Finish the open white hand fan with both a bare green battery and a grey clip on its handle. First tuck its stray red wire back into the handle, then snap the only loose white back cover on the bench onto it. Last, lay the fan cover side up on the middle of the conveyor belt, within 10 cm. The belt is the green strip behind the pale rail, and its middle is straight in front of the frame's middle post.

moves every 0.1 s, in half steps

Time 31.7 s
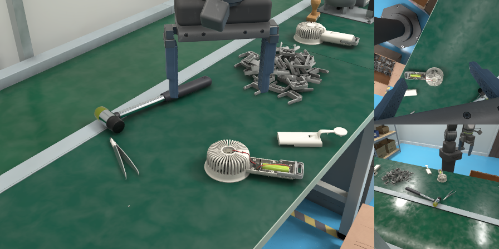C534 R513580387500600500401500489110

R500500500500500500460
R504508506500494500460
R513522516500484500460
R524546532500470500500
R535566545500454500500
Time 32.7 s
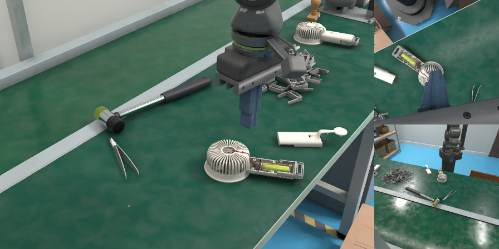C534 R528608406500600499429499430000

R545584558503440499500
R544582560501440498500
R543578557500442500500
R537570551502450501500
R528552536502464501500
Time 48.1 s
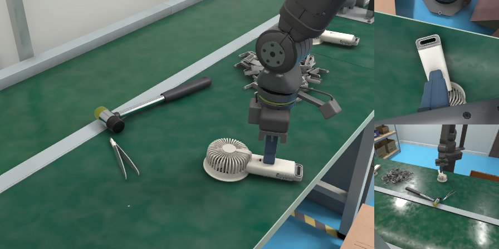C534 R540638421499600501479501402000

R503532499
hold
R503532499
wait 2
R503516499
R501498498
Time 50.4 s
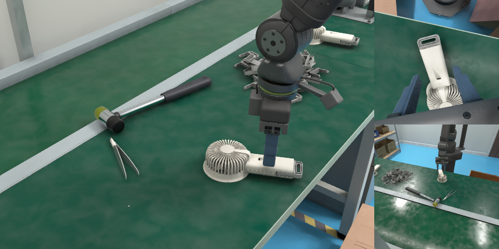C534 R540633421500600500479500402056

R500534500
R501528498
R500518500
R500506500
hold
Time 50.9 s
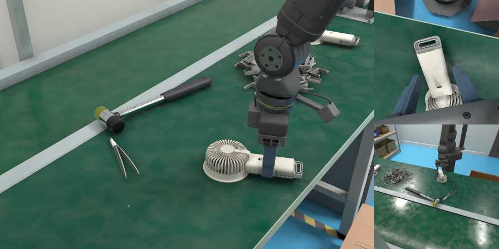C534 R540640421500600500479500402056

hold
R500500500500500500460
R500500500500500500460
R500500500500500500460
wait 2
R500500500498500499462
hold
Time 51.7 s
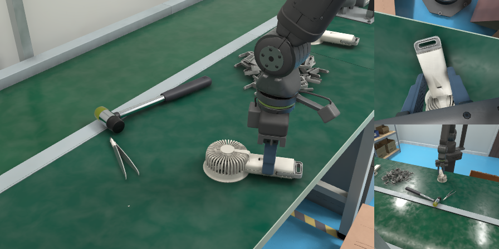C534 R540640421500600500479500402038

R500500500500500500500
hold
hold
R500490500
R500478500
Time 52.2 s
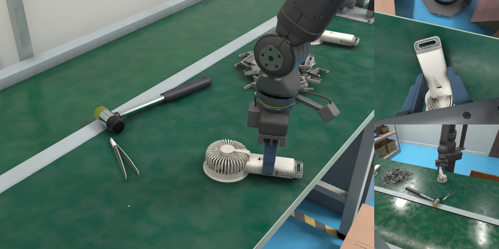C534 R540639421500600500479500402038

R500472500
R500474500
R500484500
hold
hold
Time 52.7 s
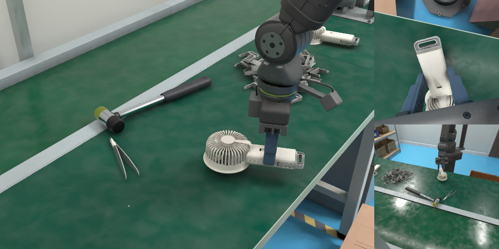C534 R540634421500600500479500402038

hold
R484492513
R467484527500502500500
R443476548500504500500
R426468562500506500500
R418466572500506500500
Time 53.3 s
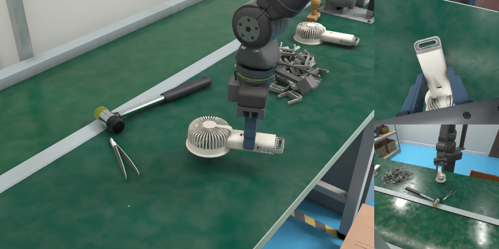C534 R530630430500600500476500403038

R414466574501506503500
R412476574501506503500
R410484575502508505500
R409494577502508505500
R412498575504506506500
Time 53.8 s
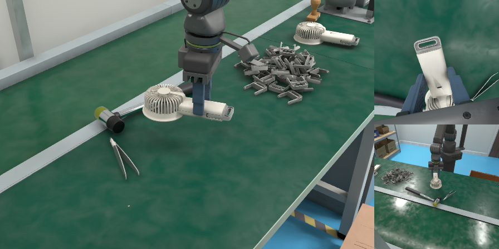C534 R507624449498600500470500405038

R410502575502506505500
R409500577501508507500
R409500577503508508500
R411498577503506508500
R409500577504506506500
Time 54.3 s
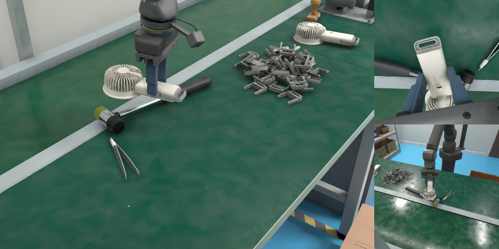C534 R484624468493600502465500407038

R409500577504506506500
R408500574504506506500
R412500574501506507500
R412508574501508507500
R416518571504508506500
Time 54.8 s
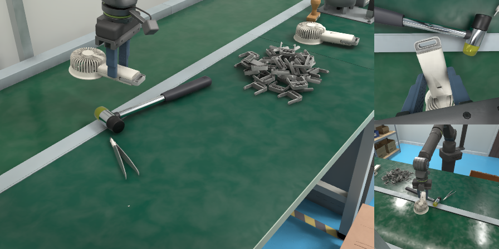C534 R461624488489599504459499409038

R430540557
R450560542502502505500
R473564523
R489554511501502503500
R497538503
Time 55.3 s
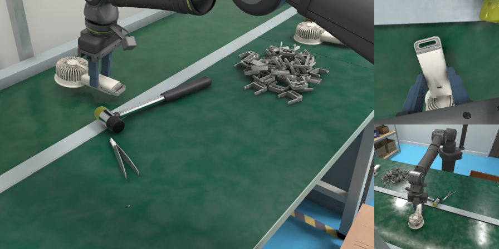C534 R450637497487599506456499410038

R497528501
R496520500
R496516500
R497512501
hold
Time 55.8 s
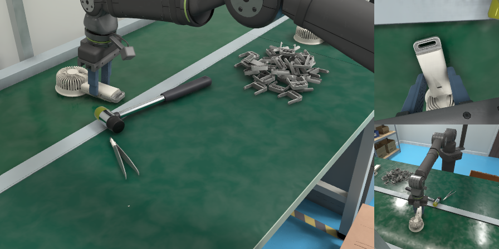C534 R449642497487599506456500410038

hold
hold
R500502500500500500522
R500500500
hold
hold
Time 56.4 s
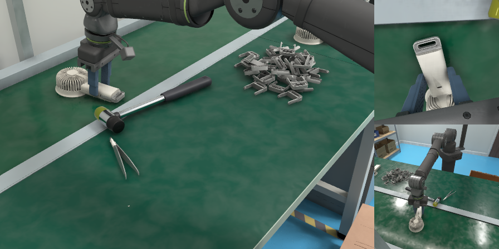C534 R449642498487599506456500410038

hold
hold
hold
hold
R503484499
R505466498
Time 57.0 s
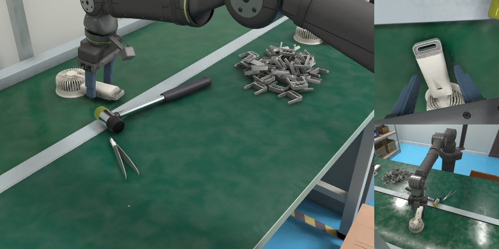C534 R449642497487599506456500410060

R513438495
R522422490
R536412483
R547424476
R544444479
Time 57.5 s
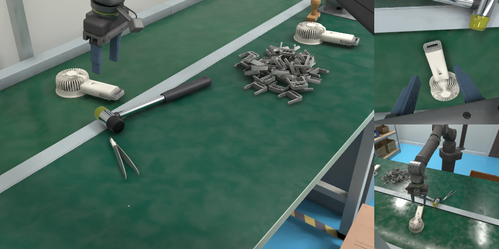C534 R456623494486599506456500410060

R530464485
R516486494
R505494498
hold
hold
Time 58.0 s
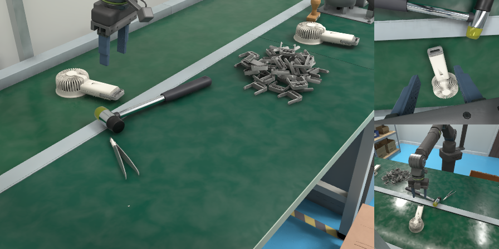C534 R460618492486599506456500410060

hold
hold
hold
hold
hold
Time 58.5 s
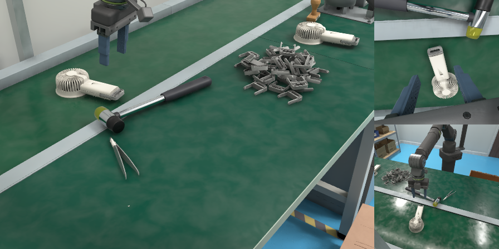C534 R460618492486599506456500410060

done
